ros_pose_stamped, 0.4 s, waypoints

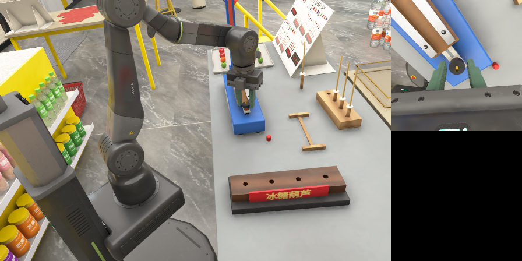R 477 -173 95, 0 0 -100, 24 -97 0, 35. Base. Camera -206 -726 664, 50 63 -60, 70 -70 -15
pose: {position: {x: 0.4774, y: -0.1732, z: 0.0952}, orientation: {x: -0.993, y: -0.122, z: -0.001, w: 0.000}}
gripper: {position: 0.0351}
base: {forward: 0.0000, left: 0.0000, turn_left: 0.000}

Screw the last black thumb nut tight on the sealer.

pose: {position: {x: 0.4770, y: -0.1728, z: 0.0960}, orientation: {x: -0.844, y: -0.536, z: 0.000, w: 0.000}}
